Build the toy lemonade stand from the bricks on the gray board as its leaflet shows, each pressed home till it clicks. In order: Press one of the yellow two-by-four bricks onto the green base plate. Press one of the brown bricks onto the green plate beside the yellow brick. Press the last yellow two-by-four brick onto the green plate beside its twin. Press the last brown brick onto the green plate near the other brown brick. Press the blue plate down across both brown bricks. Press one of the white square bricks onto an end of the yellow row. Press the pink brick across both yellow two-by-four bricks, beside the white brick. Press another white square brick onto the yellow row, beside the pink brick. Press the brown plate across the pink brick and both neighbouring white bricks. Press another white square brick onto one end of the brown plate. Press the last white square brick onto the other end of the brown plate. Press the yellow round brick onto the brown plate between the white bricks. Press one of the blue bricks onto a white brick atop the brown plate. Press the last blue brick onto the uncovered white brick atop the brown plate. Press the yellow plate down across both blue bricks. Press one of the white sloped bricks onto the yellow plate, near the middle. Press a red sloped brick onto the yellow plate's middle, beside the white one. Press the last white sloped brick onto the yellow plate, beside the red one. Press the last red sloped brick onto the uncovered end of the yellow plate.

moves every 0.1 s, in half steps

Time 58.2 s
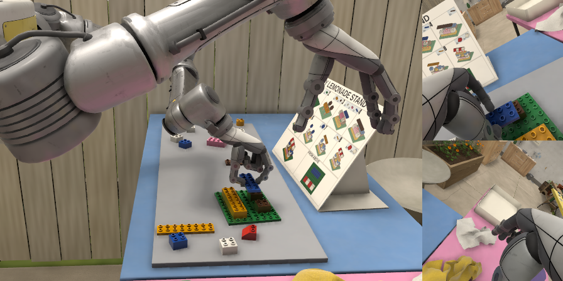C520 R546552405500600500600500508104t509490633i525612635m507613635r489613631e453532359 L526620496508599488402506480013t516470622i518430624m507452568r489453561e471558583

L537514492495498497500t500491497
L521518495t500491497
L508518498t500491498
L500512502t500491498
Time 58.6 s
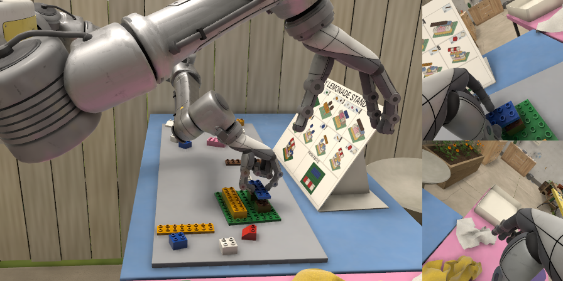C520 R546552405500600500600500508104t509490633i525612635m507613635r489613631e453532359 L531624495509599487402506480013t516470623i518430624m507452568r489453561e471560580

Lt500491498
Lt501491497
hold
L498500502
